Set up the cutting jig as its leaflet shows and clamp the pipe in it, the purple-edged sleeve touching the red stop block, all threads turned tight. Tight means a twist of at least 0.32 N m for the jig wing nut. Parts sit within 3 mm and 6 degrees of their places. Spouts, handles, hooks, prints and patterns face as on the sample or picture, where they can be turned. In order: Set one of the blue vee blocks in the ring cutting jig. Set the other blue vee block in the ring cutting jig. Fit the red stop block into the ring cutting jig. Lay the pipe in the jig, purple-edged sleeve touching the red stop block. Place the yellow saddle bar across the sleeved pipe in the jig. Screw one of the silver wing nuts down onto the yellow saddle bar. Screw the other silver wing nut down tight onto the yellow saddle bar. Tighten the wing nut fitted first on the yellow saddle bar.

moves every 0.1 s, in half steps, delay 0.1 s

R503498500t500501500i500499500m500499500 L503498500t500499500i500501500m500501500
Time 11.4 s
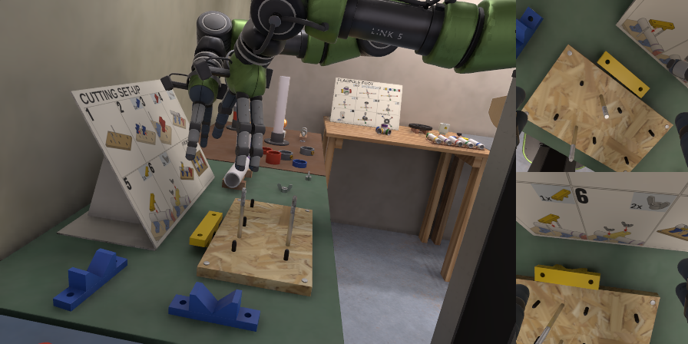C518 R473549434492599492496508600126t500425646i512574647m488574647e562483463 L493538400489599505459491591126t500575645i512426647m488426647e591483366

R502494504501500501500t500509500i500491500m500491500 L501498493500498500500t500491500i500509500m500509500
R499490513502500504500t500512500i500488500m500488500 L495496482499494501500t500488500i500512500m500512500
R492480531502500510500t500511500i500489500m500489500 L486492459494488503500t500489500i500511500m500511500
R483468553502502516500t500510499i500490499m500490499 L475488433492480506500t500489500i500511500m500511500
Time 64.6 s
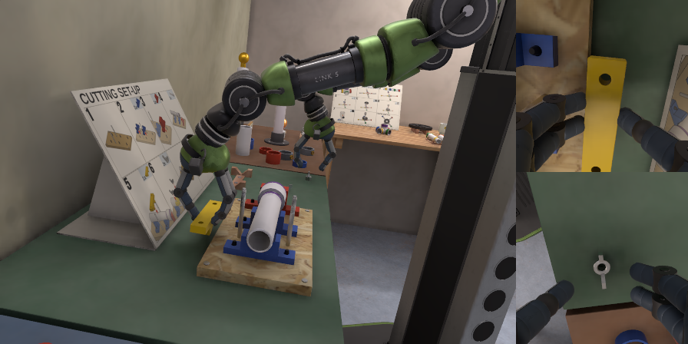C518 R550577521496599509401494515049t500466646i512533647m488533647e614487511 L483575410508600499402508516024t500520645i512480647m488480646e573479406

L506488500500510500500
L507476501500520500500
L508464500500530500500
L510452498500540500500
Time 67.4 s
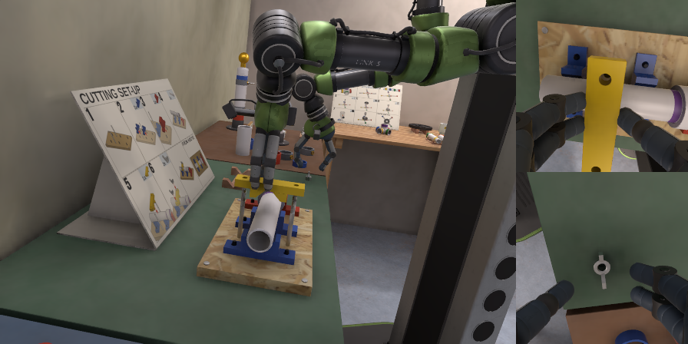C518 R550577521496599509401494515049t500466646i512533647m488533647e614487511 L508554408499600492514508599024t500520645i512480647m488480646e592486403

hold
hold
R503504500t500508500i500491500m500492500 L500500500499500501500
R503512500t500512500i500488500m500488500 L500502500497500500500
R503526500t500512500i500488500m500488500 L501508501496502502500
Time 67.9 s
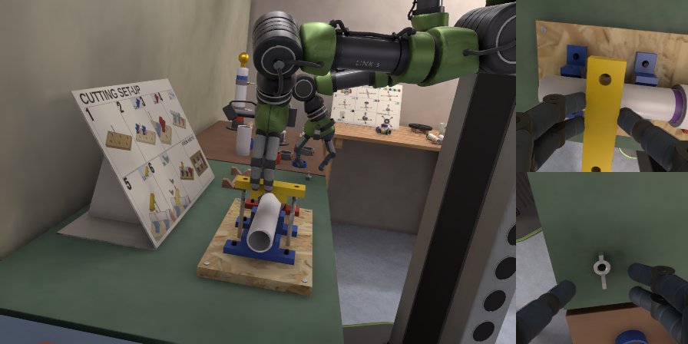C518 R550577521496599509401494515037t500473646i512526647m488527647e614487511 L508555408499600492515508599024t500520645i512480647m488480646e591486403

R503536500t500503499i500498499m500498499 L501514501
R501540499t500510497i500492498m500493498 L503522500
R503536500t500502500i500498500m500498500 L503528500
R503528500t500509497i500492498m500492498 L501532499
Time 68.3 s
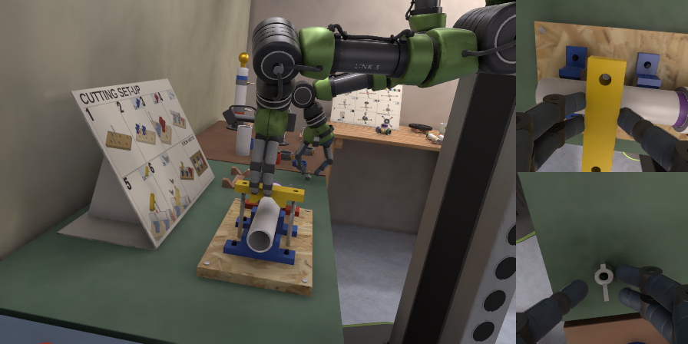C518 R550583521496599509401494515019t500482644i512518646m488519646e612488511 L508558408498600491515509598024t500520645i512480647m488480646e591486403

R503518500t500499501i500500501m500499501 L503532500
R501510499t500503499i500497499m500498499 L501528499
Rt500509497i500493498m500493498 L503522500
Rt500497502i500501501m500501501 L503514500
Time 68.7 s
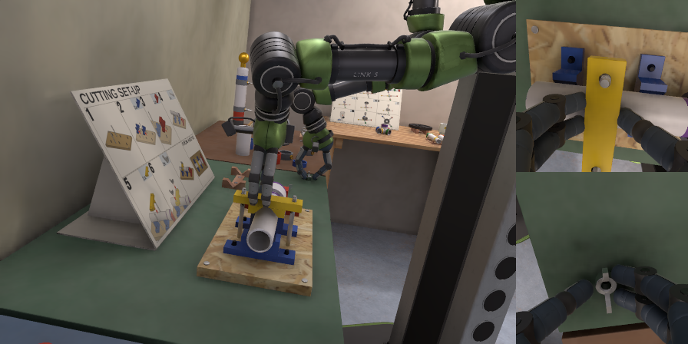C518 R550586520496599509401494515015t500484644i512516645m488516645e611488511 L508562408498600491515509598024t500520645i512480647m488480646e590486403

hold
Rt500492503i500505502m500504502
Rt500496501i500502501
R503500500501500499500t500496501i500501500
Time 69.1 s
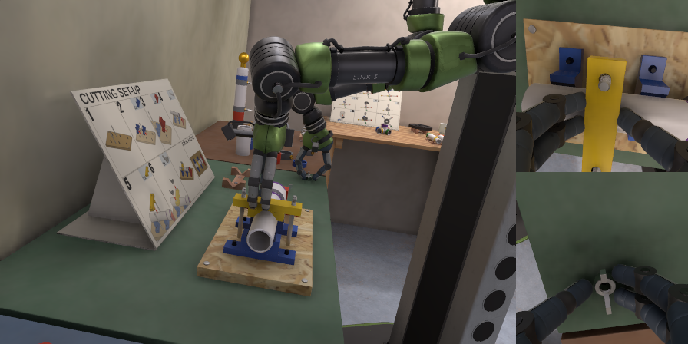C518 R550586520496599509401494515019t500482645i512518647m488518647e610488511 L508564408498600491515509598024t500520645i512480647m488480646e590486403

hold
hold
R503500500500500500500
Rt500497501
hold
hold
hold
R501502501
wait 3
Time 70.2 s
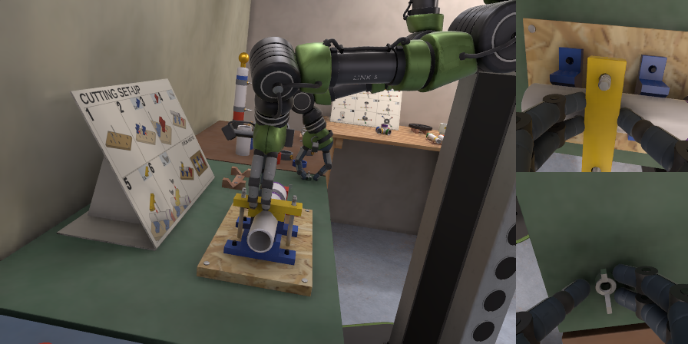C518 R550586520496599510401495515020t500481646i512518647m488518647e610488512 L508564408498600491515509598024t500520645i512480647m488480646e590486403

Lt500486495i500514495
hold
hold
hold
hold
hold
hold
hold
hold
hold
hold
hold
Rt500498500
hold
hold
hold
hold
hold
Rt500499501
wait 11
Rt500499501
hold
hold
hold
hold
hold
hold
hold
hold
hold
Rt500500501i500499500m500499500 Lt500487496
Rt500505500i500495500m500495500 Lt500494498i500507498m500506498
Rt500506500 Lt500501500i500499500m500499500
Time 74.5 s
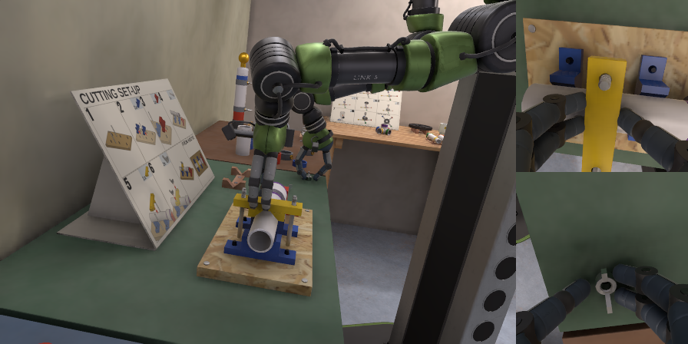C518 R550585520497599509401495515019t500481646i512518647m488518647e610488511 L508564408498600491515509598024t500521645i512480646m488480646e590486403

Rt500507499i500495500m500495500 L500494500t500501500i500498500m500498500
Rt500506500i500495500m500494500 L501486499t500502500i500497500m500497500
Rt500501500i500498500m500494500 L507472493500500503500t500503500i500497500m500497500
Rt500503499i500498499m500498499 L515460484500500506500t500504500i500497500m500496500
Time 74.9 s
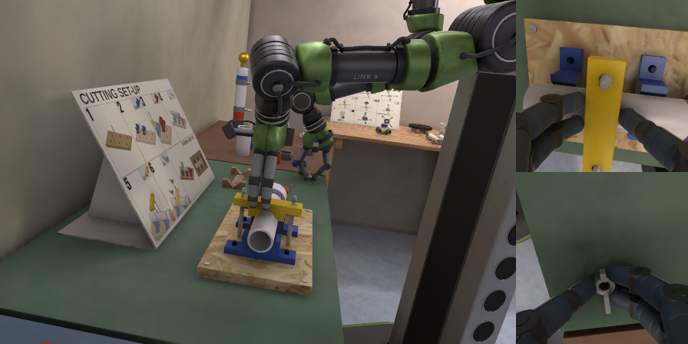C518 R550585520497599510401495515009t500486646i512513647m488512648e610488512 L508562407498600491515509598030t500524645i512477647m488477646e591486403

Rt500508496i500495497m500496497 L534452464499500513500i500497500m500497500
R500500500t500512494i500492496m500493496 L552452442499502521500
R500496500t500511495 L573458420499502527500t500501500
R501488499m500492497 L585466404500502533500i500499500m500499500
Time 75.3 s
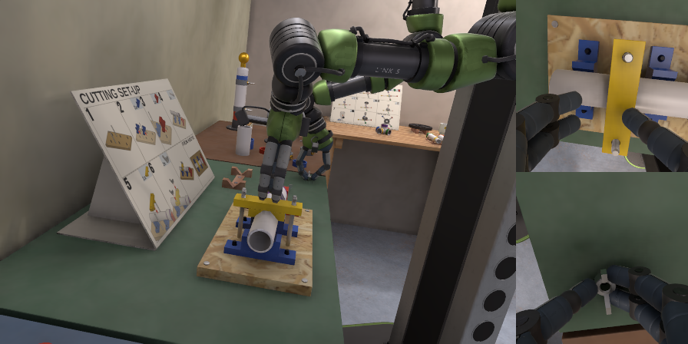C518 R550586520496599510401495515007t500488645i512512646m488512646e610488511 L513556402491599491515511598036t500527645i512474647m488474647e598488403

R501474487 L595478394498504537500t500501500
R496462472500502500500 L596488390498504540500
R488456445500504500500 L597502388498504540500
R481454419500506500500 L596512390498502537500
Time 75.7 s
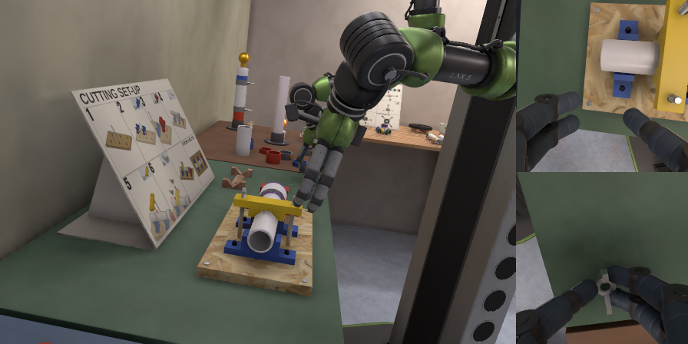C518 R550582518496599510401495515007t500488644i512512646m488512646e612488512 L527552385471595491515513598037t500528645i512473647m488473647e617490406

R476456395500506500500 L590520398498502534500
R472460378500508500500 L579522410498502531500
R469464366497508500500 L562520432498502526500
R470466362497508500500 L544514451498502517500
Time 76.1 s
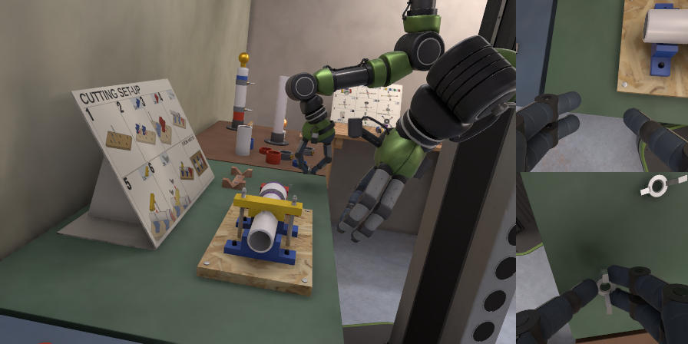C518 R546575502496599511402494519007t500488644i512512646m488512646e610488516 L540555370453588492513516598037t500528645i512473647m488473647e626489413

R469466361497508500500 L527510471499500510500
R469466361499510499500
R469466361499510499500
R470466359499510499500
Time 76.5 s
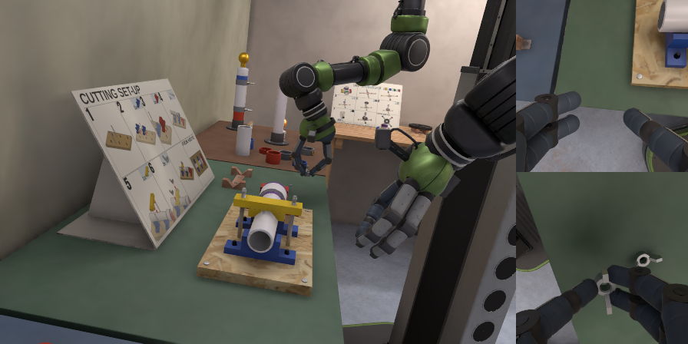C518 R541570481497599511403494523007t500488644i512512646m488512646e601489517 L544556365448585491512517598037t500528645i512473647m488473647e626489416

R470466359497510500500
R469466358497510500500 L501498501
R469466361497510500500
R469464361499508499500
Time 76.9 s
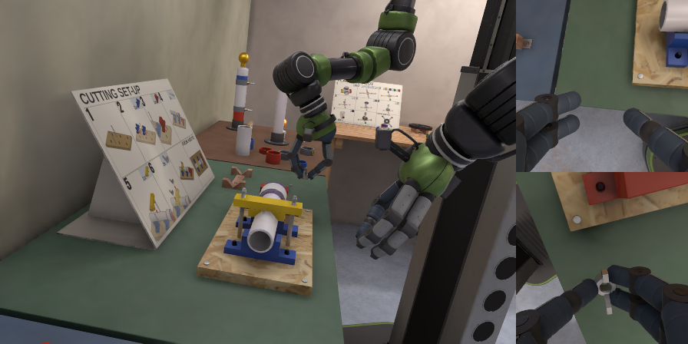C518 R536565459497599511404494528007t500488644i512512646m488512646e589489510 L544556365448585491512517598037t500528645i512473647m488473647e626488416

R470464362499508499500
R469464361499508501500
R470466362499510501500
R470466362499510501500
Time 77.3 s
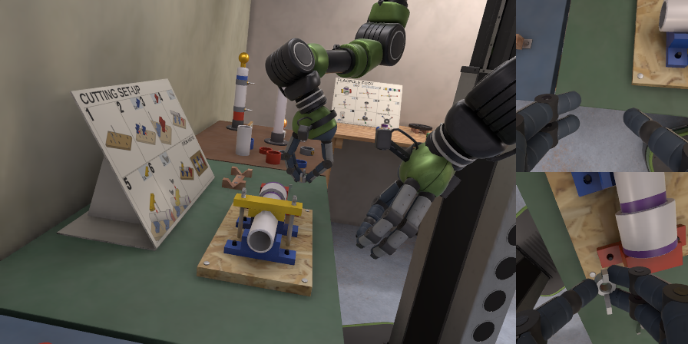C518 R531560437498599511406494533007t500488644i512512646m488512646e577487498 L544556365448585491512517598037t500528645i512473647m488473647e626488416

R471466365497510500500
R471468368499508499500t500508497i500492497m500491496
R474476385499508499500
R479484406
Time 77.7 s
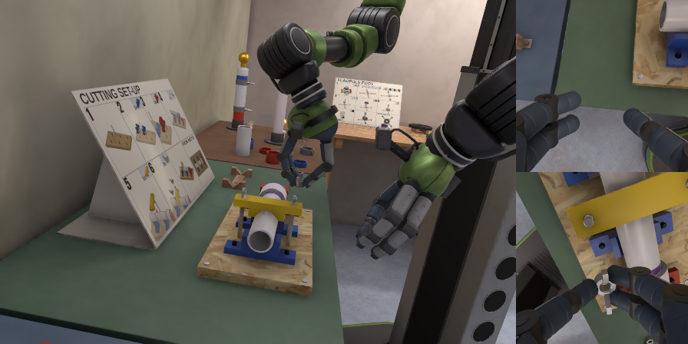C518 R526555415499599511407495537007t500488645i512512646m488512646e566481483 L544556364448585491512517598037t500528645i512473647m488473647e626488416

R487494438499504501500
R493500463
R498502484
hold
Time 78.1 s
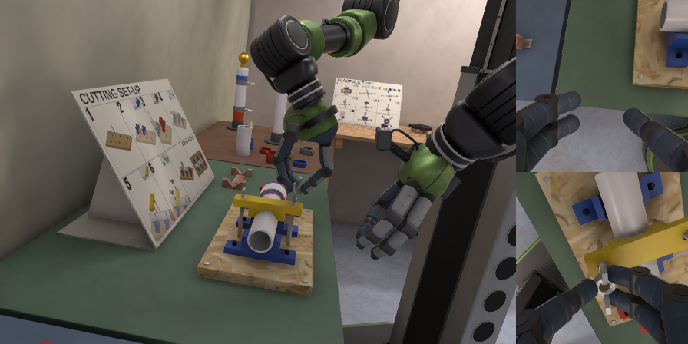C518 R524554405499599511408494540007t500488645i512512646m488512646e560474472 L544556364448585491512517598037t500528645i512473647m488473647e626488416

hold
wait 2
R501500501499500501500
R500502503
R500506503499502504500
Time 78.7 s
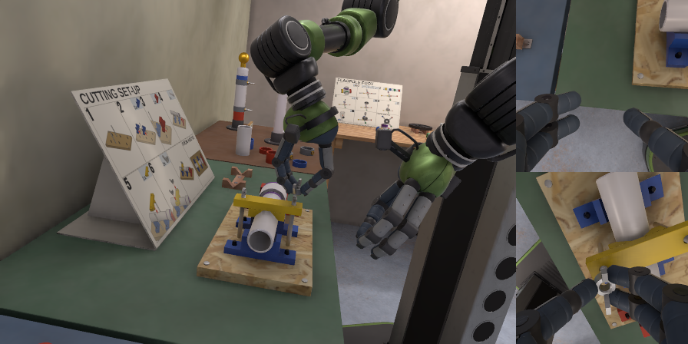C518 R524555404498599510408494540007t500488645i512512646m488512646e560473471 L544556364448585491512517598037t500528645i512473647m488473647e626488416

R500508503499502507500
R502512504
R502514504
R500516503
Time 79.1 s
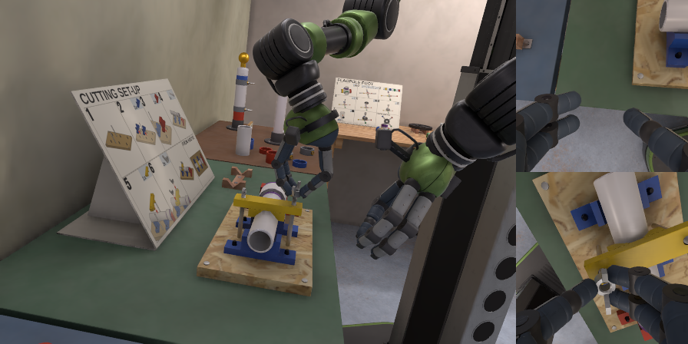C518 R524556404496599510409492540007t500488645i512512646m488512646e560474472 L544556364448585491512517598037t500528645i512473647m488473647e626488416

R501516501
R501512501
R501510501500504500500
R501506501500522500500
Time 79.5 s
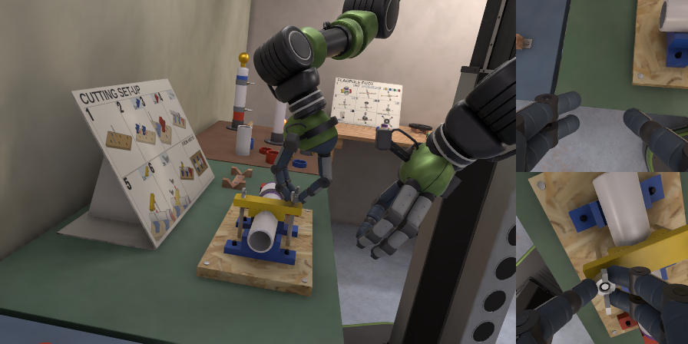C518 R524559405495599510409492541007t500488645i512512646m488512646e560473471 L544556364448585491512517598037t500528645i512473647m488473647e626488416

R500502500500546500500
R497502500500576500500
R497502500500600500500
R496502502499606501500
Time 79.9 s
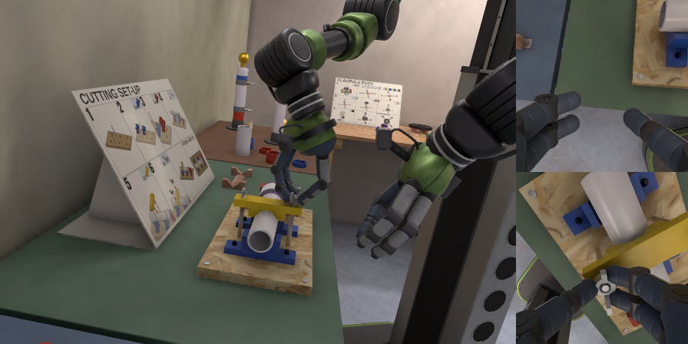C518 R523559404497599511418491557007t500488645i512512646m488512646e561475473 L544556365448585491512517598037t500528645i512473647m488473647e626488416

R496502502497598500500
R499502501497570500500
hold
hold
